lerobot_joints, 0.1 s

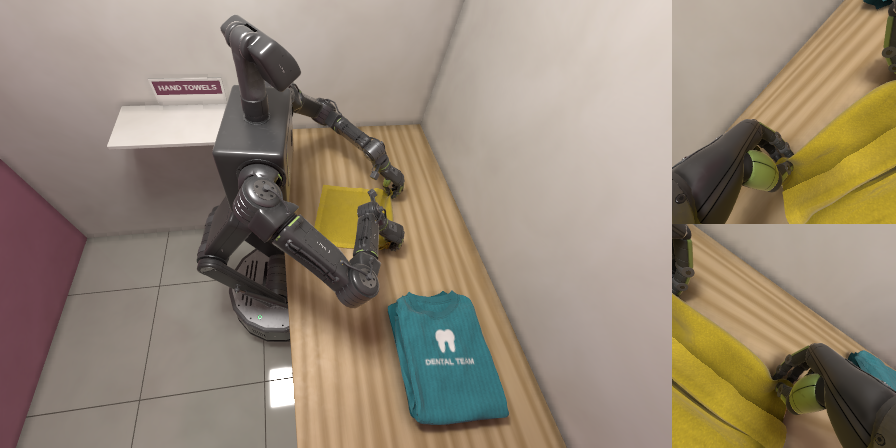R joints 63 33 -96 109 24 -74 91, 458 -76 30, -1 3 -100, 100 -2 -1, 0, tips 17 47 121, 27 58 125, 4 60 125, -13 55 122, -28 56 109. L joints 35 41 -56 106 27 -65 46, 490 151 30, 0 -3 -100, -98 20 0, 0, tips 16 -43 122, 24 -58 125, 4 -57 124, -13 -53 122, -27 -54 110. Torso joints 461. Base. Camera 182 -688 1020, 7 56 -82, 100 -1 7
{"right_j1.pos": 63.4, "right_j2.pos": 32.8, "right_j3.pos": -96.4, "right_j4.pos": 109.2, "right_j5.pos": 23.8, "right_j6.pos": -74.5, "right_j7.pos": 91.4, "right_grip.pos": 0, "right_thumb_x.pos": 16.9, "right_thumb_y.pos": 46.6, "right_thumb_z.pos": 120.6, "right_index_x.pos": 26.8, "right_index_y.pos": 58.0, "right_index_z.pos": 124.8, "right_middle_x.pos": 4.0, "right_middle_y.pos": 59.9, "right_middle_z.pos": 125.0, "right_ring_x.pos": -12.9, "right_ring_y.pos": 54.5, "right_ring_z.pos": 121.7, "right_little_x.pos": -27.8, "right_little_y.pos": 56.1, "right_little_z.pos": 109.3, "left_j1.pos": 35.5, "left_j2.pos": 40.6, "left_j3.pos": -56.1, "left_j4.pos": 106.0, "left_j5.pos": 26.5, "left_j6.pos": -64.6, "left_j7.pos": 45.9, "left_grip.pos": 0, "left_thumb_x.pos": 15.9, "left_thumb_y.pos": -42.9, "left_thumb_z.pos": 121.9, "left_index_x.pos": 23.6, "left_index_y.pos": -58.3, "left_index_z.pos": 125.4, "left_middle_x.pos": 3.6, "left_middle_y.pos": -57.0, "left_middle_z.pos": 124.3, "left_ring_x.pos": -12.9, "left_ring_y.pos": -52.6, "left_ring_z.pos": 122.1, "left_little_x.pos": -27.2, "left_little_y.pos": -54.3, "left_little_z.pos": 109.6, "t1.pos": 461.3, "forward.pos": 0.0, "left.pos": 0.0, "turn_left.pos": 0.0}

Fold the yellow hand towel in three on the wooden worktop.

{"right_j1.pos": 64.6, "right_j2.pos": 33.4, "right_j3.pos": -95.0, "right_j4.pos": 110.7, "right_j5.pos": 25.5, "right_j6.pos": -75.9, "right_j7.pos": 90.9, "right_grip.pos": 0, "right_thumb_x.pos": 20.9, "right_thumb_y.pos": 76.5, "right_thumb_z.pos": 101.6, "right_index_x.pos": 19.3, "right_index_y.pos": 36.5, "right_index_z.pos": 114.9, "right_middle_x.pos": 4.6, "right_middle_y.pos": 47.2, "right_middle_z.pos": 119.9, "right_ring_x.pos": -12.9, "right_ring_y.pos": 54.1, "right_ring_z.pos": 121.6, "right_little_x.pos": -27.8, "right_little_y.pos": 55.7, "right_little_z.pos": 109.3, "left_j1.pos": 36.7, "left_j2.pos": 41.0, "left_j3.pos": -55.3, "left_j4.pos": 107.9, "left_j5.pos": 27.5, "left_j6.pos": -66.6, "left_j7.pos": 45.9, "left_grip.pos": 0, "left_thumb_x.pos": 20.6, "left_thumb_y.pos": -77.6, "left_thumb_z.pos": 100.8, "left_index_x.pos": 19.6, "left_index_y.pos": -34.3, "left_index_z.pos": 114.4, "left_middle_x.pos": 4.6, "left_middle_y.pos": -45.1, "left_middle_z.pos": 119.0, "left_ring_x.pos": -12.9, "left_ring_y.pos": -51.7, "left_ring_z.pos": 121.2, "left_little_x.pos": -27.2, "left_little_y.pos": -53.3, "left_little_z.pos": 109.6, "t1.pos": 461.5, "forward.pos": 0.1, "left.pos": 0.0, "turn_left.pos": 0.0}
